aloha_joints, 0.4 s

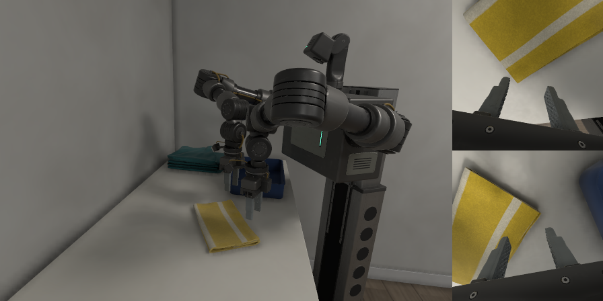R joints 107 9 -107 124 -69 7 70, 395 -75 98, 0 0 -100, -74 -68 0, 52. L joints 107 19 -108 130 -70 5 -29, 396 136 99, 0 0 -100, -74 -68 0, 52. Torso joints 676. Base. Camera 724 817 503, -31 -91 -27, -95 31 3
[1.872, 0.336, -1.891, 2.261, -1.222, 0.083, -0.506, 0.48, 1.864, 0.166, -1.864, 2.156, -1.212, 0.115, 1.224, 0.47, 0.676, 0.000, 0.000, 0.000]

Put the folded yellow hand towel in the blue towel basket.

[1.858, 0.340, -1.893, 2.185, -1.232, 0.096, -0.327, 0.48, 1.873, 0.170, -1.901, 2.092, -1.183, 0.126, 0.904, 0.47, 0.675, 0.000, 0.000, 0.000]
